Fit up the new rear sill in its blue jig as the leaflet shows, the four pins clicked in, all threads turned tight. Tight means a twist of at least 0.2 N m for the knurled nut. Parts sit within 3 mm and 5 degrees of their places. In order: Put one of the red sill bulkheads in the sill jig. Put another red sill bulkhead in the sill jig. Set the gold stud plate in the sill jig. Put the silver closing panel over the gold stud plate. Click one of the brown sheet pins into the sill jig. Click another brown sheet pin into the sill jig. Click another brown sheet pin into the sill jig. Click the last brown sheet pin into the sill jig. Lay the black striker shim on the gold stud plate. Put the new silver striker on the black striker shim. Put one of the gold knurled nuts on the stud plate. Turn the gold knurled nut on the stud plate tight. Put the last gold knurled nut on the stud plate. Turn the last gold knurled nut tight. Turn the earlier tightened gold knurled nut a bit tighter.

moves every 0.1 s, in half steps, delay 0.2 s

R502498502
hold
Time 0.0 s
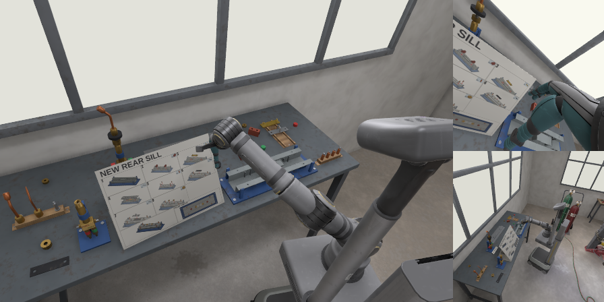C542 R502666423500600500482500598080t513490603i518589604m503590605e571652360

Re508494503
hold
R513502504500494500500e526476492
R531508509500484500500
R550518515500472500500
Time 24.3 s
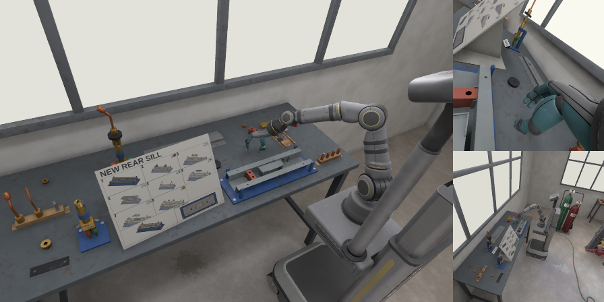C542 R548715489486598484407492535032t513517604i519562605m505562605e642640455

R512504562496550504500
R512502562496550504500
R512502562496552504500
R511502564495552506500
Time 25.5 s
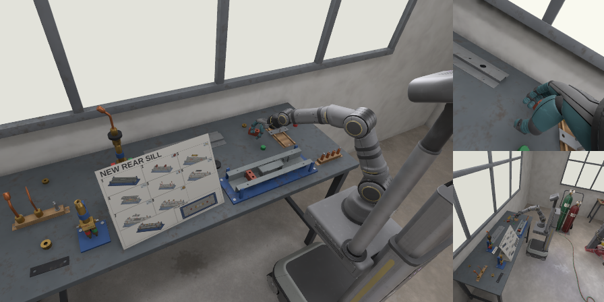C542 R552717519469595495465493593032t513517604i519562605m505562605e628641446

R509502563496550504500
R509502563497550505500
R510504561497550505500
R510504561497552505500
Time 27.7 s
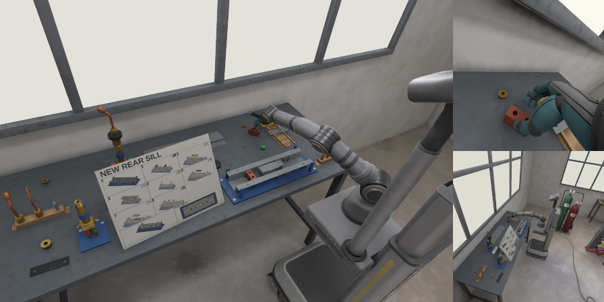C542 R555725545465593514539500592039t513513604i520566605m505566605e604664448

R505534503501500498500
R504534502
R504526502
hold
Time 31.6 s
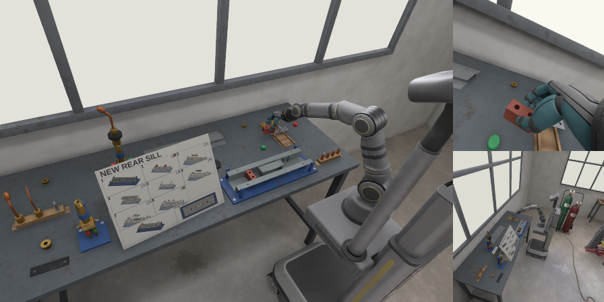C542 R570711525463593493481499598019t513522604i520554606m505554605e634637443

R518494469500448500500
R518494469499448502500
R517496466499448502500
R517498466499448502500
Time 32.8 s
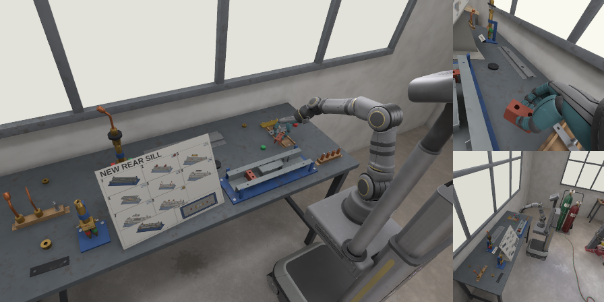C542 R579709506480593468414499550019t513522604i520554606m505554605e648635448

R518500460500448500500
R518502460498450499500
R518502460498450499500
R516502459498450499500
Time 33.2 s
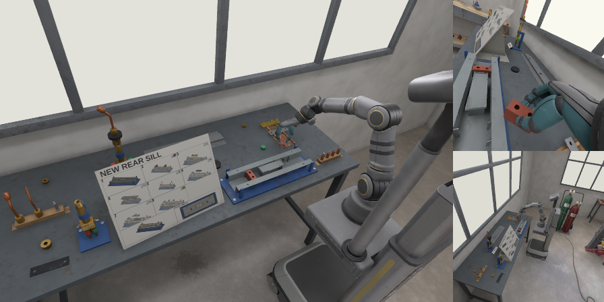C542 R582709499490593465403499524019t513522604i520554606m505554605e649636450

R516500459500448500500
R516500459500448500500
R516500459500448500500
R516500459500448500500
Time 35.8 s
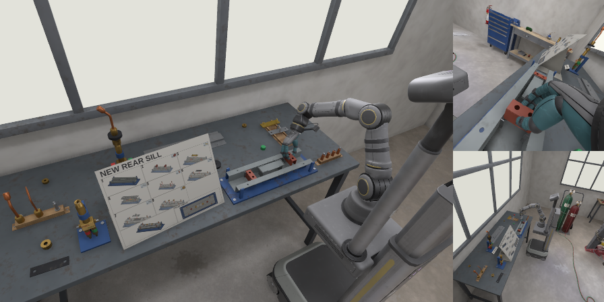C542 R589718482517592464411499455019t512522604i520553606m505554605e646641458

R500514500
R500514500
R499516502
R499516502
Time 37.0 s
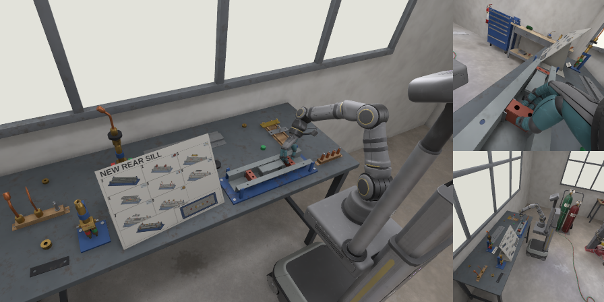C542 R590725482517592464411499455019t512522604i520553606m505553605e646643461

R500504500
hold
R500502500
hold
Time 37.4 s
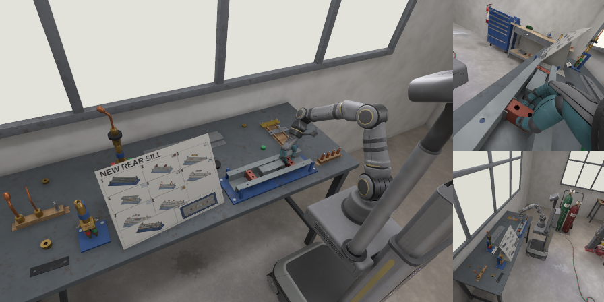C542 R590726482517592464411499455019t512522604i520553606m505553605e646644461

hold
R500498500
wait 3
R500500500t501511497i499494498m500496498
Rt500502500i500499500m500499500
Rt500499500i500501500m500501500
Rt500499500i500502500m500502500
Rt500499500i500502500m500503500
Rt500498500i500503500m500503500
Rt500495500i500507500m500508500
Rm500510500
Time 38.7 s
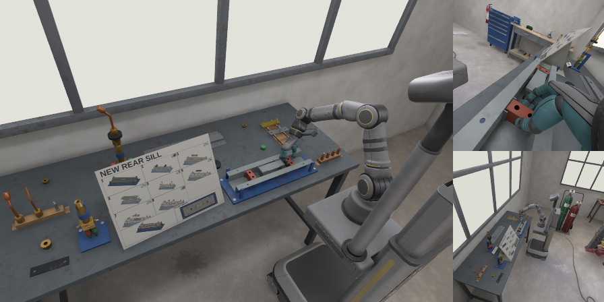C542 R590726482517592464411499455023t512519604i520555606m505554605e646644461

Rt501498500m500511500
Rm501511501
R496492498t500501500m501510501
R495472497t500501500m501510501
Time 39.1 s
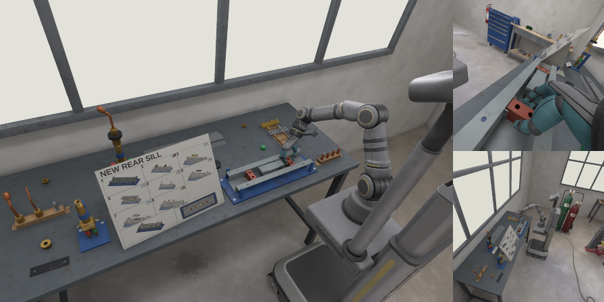C542 R590726483517592464411499455031t512515604i520562606m505558604e646644461

R493450505501500498500m500510501
R493432523501502498500
R494432539503508499500
R496450547505520498500m500497500
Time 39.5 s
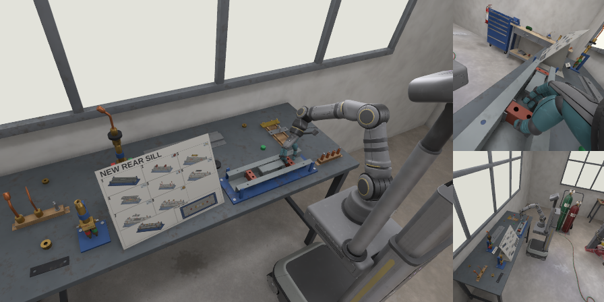C542 R590723483517592464411499455034t513516604i520562606m506564605e646643460

R497472550508534497500m500494500
R495492560511542496500m500494500
R493502572512546495500m500496500
R492508583513546496500
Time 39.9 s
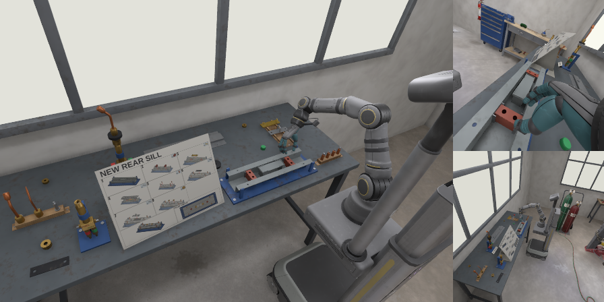C542 R588714489515593465407501463035t513516604i520562606m505566606e646642459

R490510587513546496500
R492510588513546496500
R492512588513548496500
R492512588513548496500
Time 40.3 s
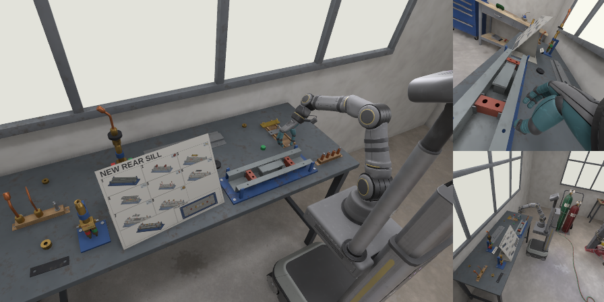C542 R587715501509594468401505488033t513516604i520562606m505562606e647642460

R489510589515548496500
R489510589515546496500
R489510589515546496500
R490510587513546496500
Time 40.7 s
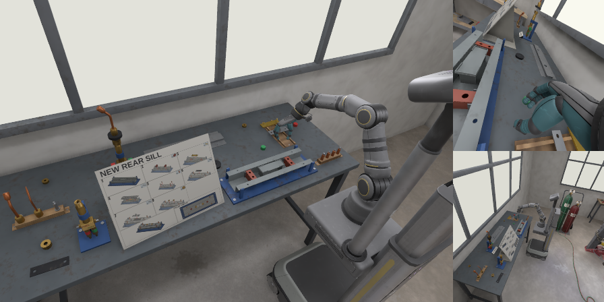C542 R585717515504596473401508514033t513516604i520562606m505562605e645645462

R492510588513546496500
R490510587513546496500
R489512589513546496500
R489512589513548496500
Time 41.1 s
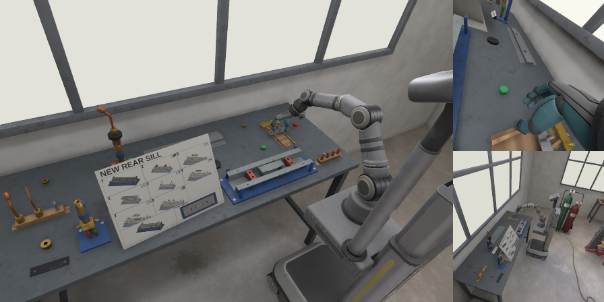C542 R583719530500598480408508539033t513516604i520562606m505562605e643647465

R489510589515548496500
R488510586515548496500
R488510586515546496500
R488512586513546496500
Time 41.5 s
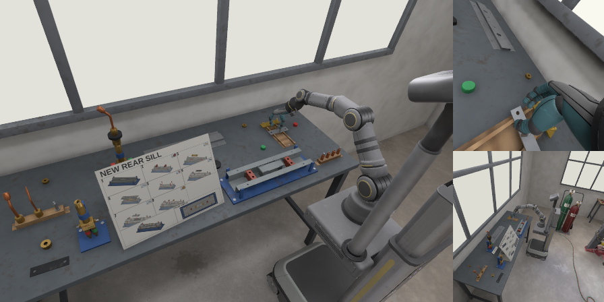C542 R582721544499599487422507562033t513516604i520562606m505562605e637652468

R489512584513544496500
R489510575513542496500
R492512561511536496500
R493520541508524497500
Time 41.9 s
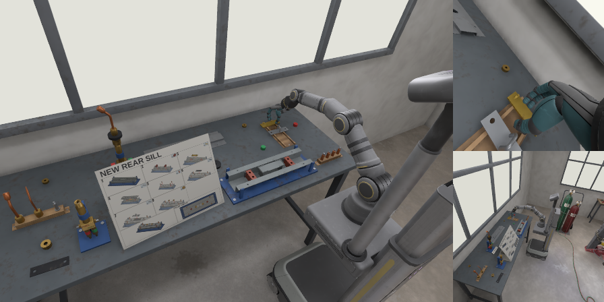C542 R580722558499600494440504580033t513516604i520562606m505562605e630660471

R497524523
hold
hold
hold
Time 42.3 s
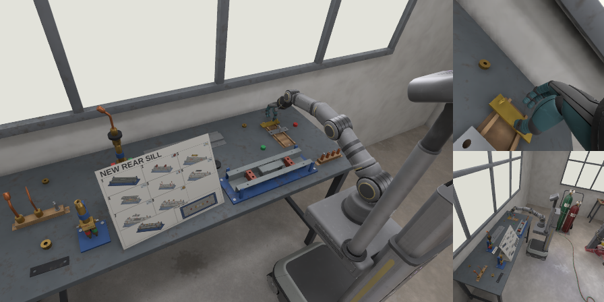C542 R579725566500600499454501589033t513516604i520562606m505562605e625668474

hold
R500500500
hold
Rt500499500i500501500m500502500
Rt500494500i500506500m500507500
hold
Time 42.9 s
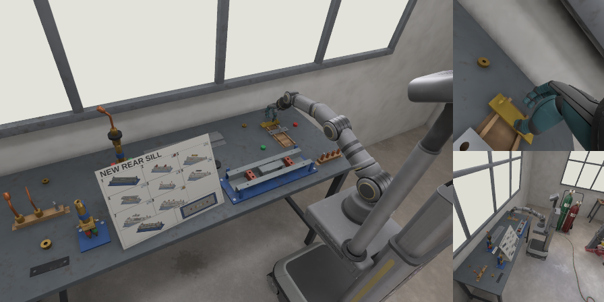C542 R578727567500600500454500589033t513516604i520562606m505562605e625669474

hold
hold
hold
R502500501t500499500
R504508502500498500500
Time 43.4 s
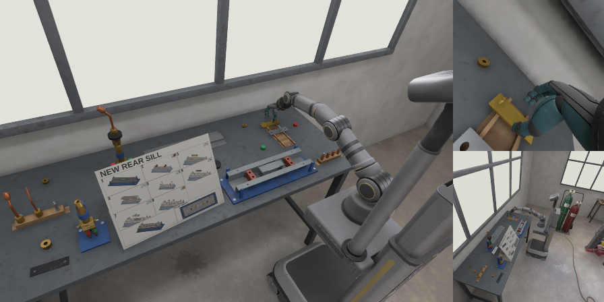C542 R578727567500600500454500589045t513511604i520568606m505569606e625669474

R504522502
R504532500
R504538500
R504532502502500501500
R502528501
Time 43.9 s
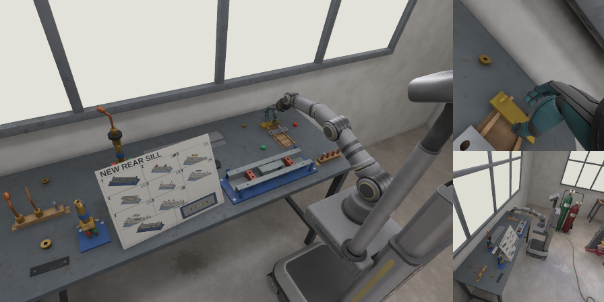C542 R579729567500600499453501588045t512510604i520568606m505569606e625670474

hold
hold
R502502501
hold
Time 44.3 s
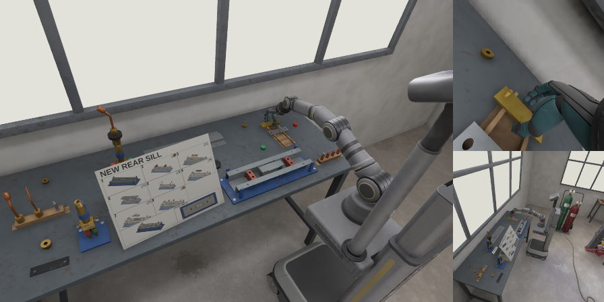C542 R579734567500600500453500588045t512510604i520568606m505569606e625671475

hold
hold
Rt500505500i500496500m500495500
Ri500495500
Rt500505500i500495500m500495500
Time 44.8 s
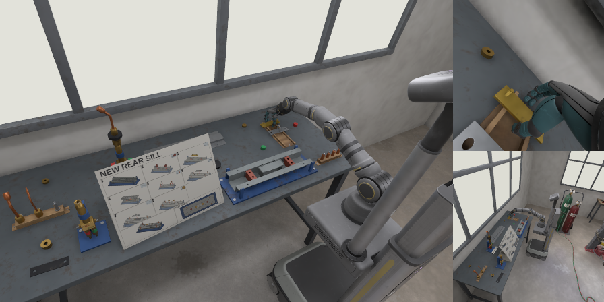C542 R579735567500600500453500588045t512510604i520568606m505569606e625671475

Rt500504500i500494500m500494500
Rt500504500i500494500m500494500
Rt500504500i500494500m500494500
Rt500499500i500494500m500494500
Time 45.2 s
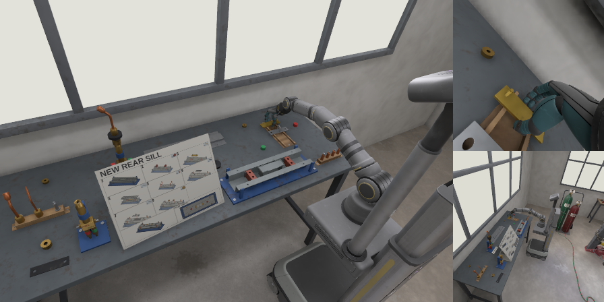C542 R579734567500600500453500588035t513515605i520562606m505563606e625671475

Ri500499500m500497500
Rt501507499i500496499m500497499
Rt501517497i499494498m500496498
Rt502523494i499491497m500493496
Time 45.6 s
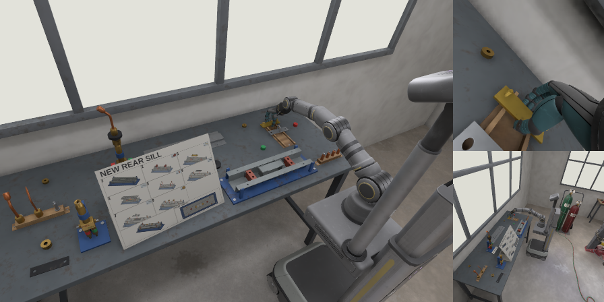C542 R579734567500600500453500588030t512514605i520557606m505557606e625671475

hold
Ri499489497m499490497
Rm499490497
Rt502519495
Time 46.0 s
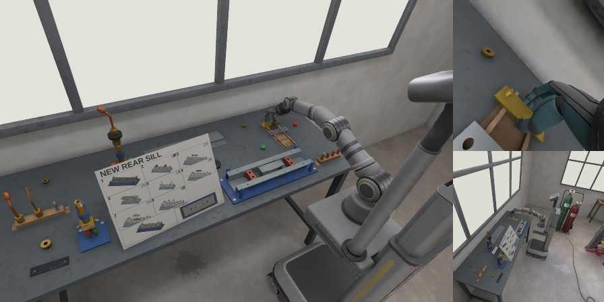C542 R579735567500600500453500588027t513518604i520557605m506558605e625671475

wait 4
R501498498
hold
hold
hold
R500482496
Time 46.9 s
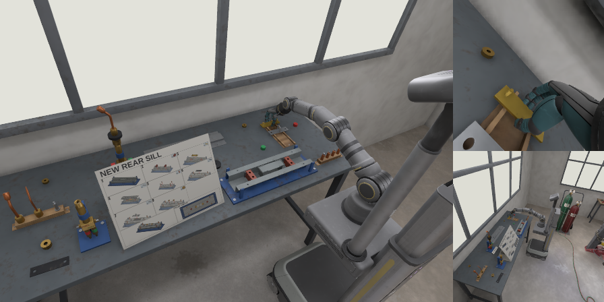C542 R579735567500600500453500588026t513518604i520557605m505557605e625671475

R497464487
R493446470
R489438450
R485434432
R481430421
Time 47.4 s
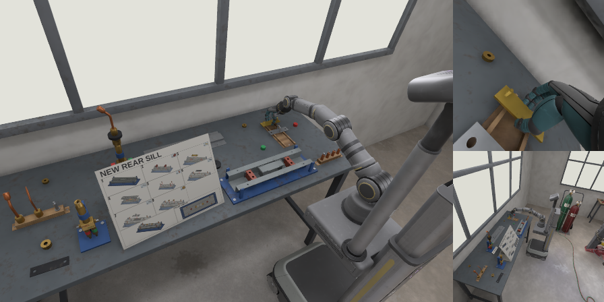C542 R579731565500600500453500588026t513518604i520557605m505557605e625667473

R480432419
R482436424498502499500
R485444432
R488454445
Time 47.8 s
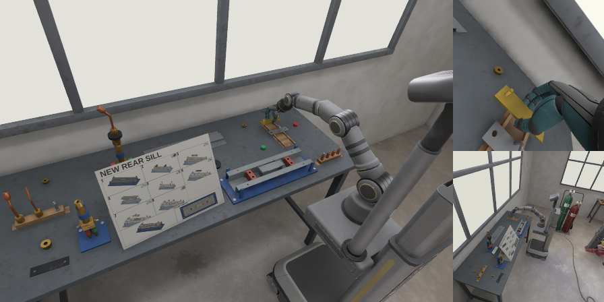C542 R576720554500600501453499588026t513518604i520557605m505557605e625655464

R492468462
hold
hold
hold
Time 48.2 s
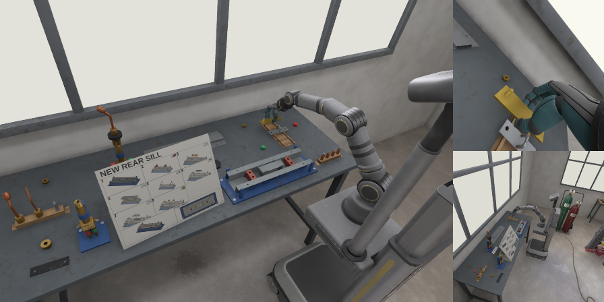C542 R573713544500600500454500589026t513518604i520557605m505557605e625648456

hold
B497502500
B488506500
B475513501
B462520501
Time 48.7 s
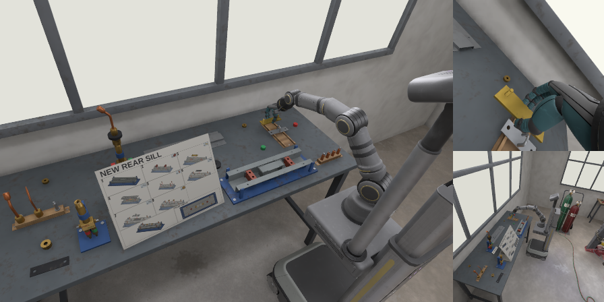C542 R573712543500600500454500589026t513518604i520557605m505557605e625647454

B452525501
B446528501
B444529502
B445528502
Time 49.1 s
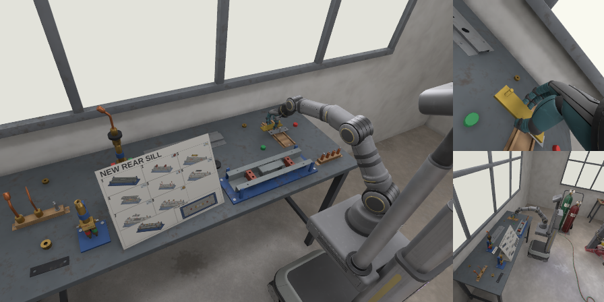C542 R573712527500600500454500589026t513518604i520557605m505557605e625647439

B451525502
B460520501
B472514501
B485507500
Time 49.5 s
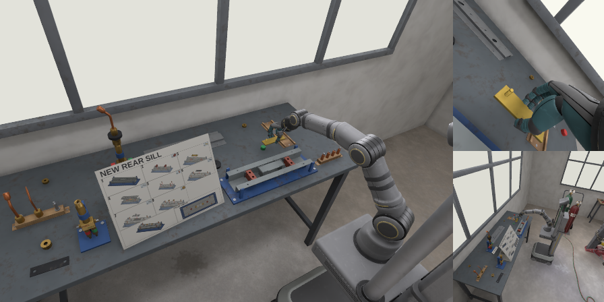C542 R572712501500600500453500589026t513518604i520557605m505557605e625647414

hold
hold
hold
hold
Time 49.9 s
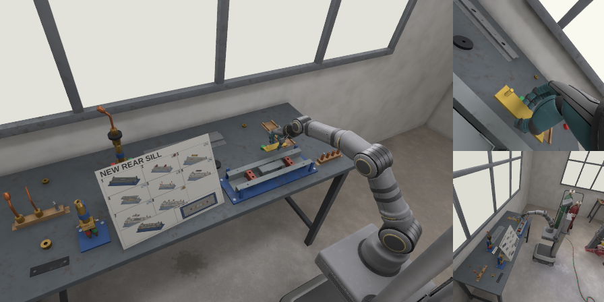C542 R572712493500600500453500588026t513518604i520557605m505557605e625647405

hold
hold
R495502470
R485504441
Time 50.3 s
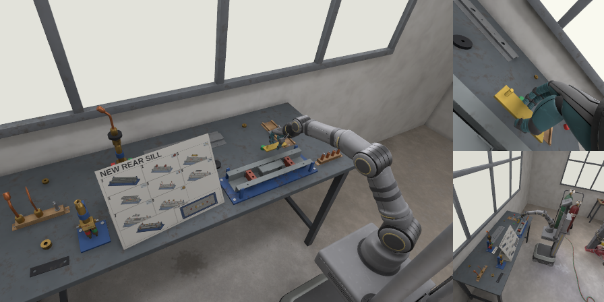C542 R572712493500600500453500588026t513518604i520557605m505557605e625647406

R478508410
R475508400
R478510406499500502500
R481512418
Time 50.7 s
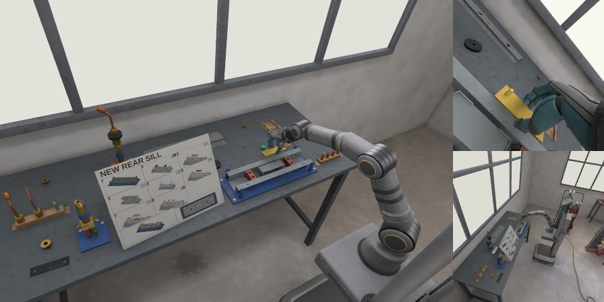C542 R570713484500600500453500588026t513518604i520557605m505557605e626644401

R487518442
R493522465
R497518483
R500510496
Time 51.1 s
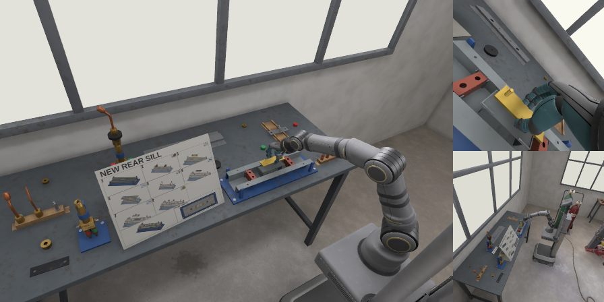C542 R567716472499600500453500588026t513518604i520557605m505557605e626640392

hold
hold
hold
hold
hold
